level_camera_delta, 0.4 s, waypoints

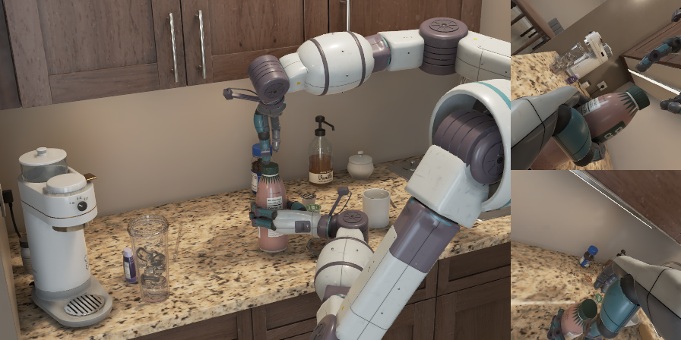R 8 586 1665, 0 100 1, 13 -1 99, 70, tips 21 13 153, 30 103 154, 6 103 154. L 3 750 1684, -52 -2 85, 85 -2 52, 50, tips 21 -26 152, 30 -98 153, 6 -94 154. Camera 867, -2 36 93, 100 4 0

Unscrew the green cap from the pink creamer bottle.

R501503500500500500495t500504500i500496500m500497500 L500500500499500500485t507460488i500527496m500513496
